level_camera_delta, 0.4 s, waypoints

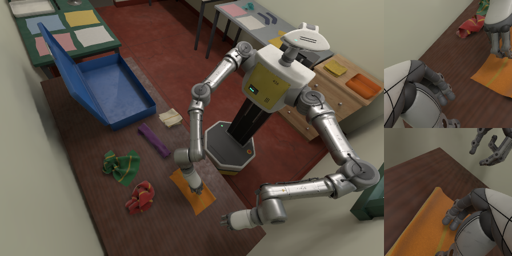R 143 958 240, 1 100 -1, 61 -1 -79, 45, tips 14 20 134, 26 82 135, 7 82 135, -11 43 71. L 297 873 68, 0 100 0, 97 0 24, 32, tips 15 -27 134, 26 -74 135, 7 -75 135, -11 -43 72. Base. Camera 1776, 12 84 53, 99 -14 0

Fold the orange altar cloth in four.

R499522500500500501500t500500500m500499500r500500500 L500500500500500500499t500500500i500500500m500500500r500500500 B500500500
